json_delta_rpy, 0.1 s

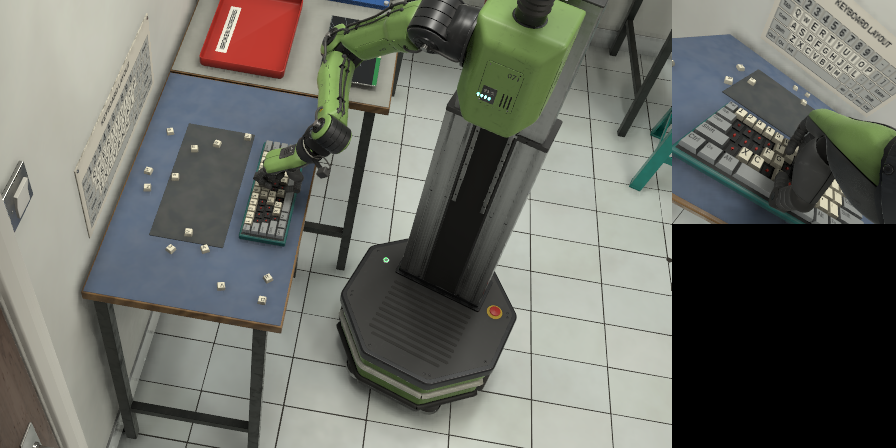R 301 -385 41, 1 1 -100, 34 -94 0, 16, tips 17 25 107, 17 69 108, 6 44 74, -10 40 66. Base. Camera 1401 170 1517, -58 -21 -79, -46 88 10

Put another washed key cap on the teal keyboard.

{"arm": {"position": {"x": 6.9, "y": -11.2, "z": 0.8}, "rotation": {"roll": -0.4, "pitch": 0.0, "yaw": -3.7}, "grip": 0.22, "thumb": {"thumb_x": 0.3, "thumb_y": 0.9, "thumb_z": -0.9}}}
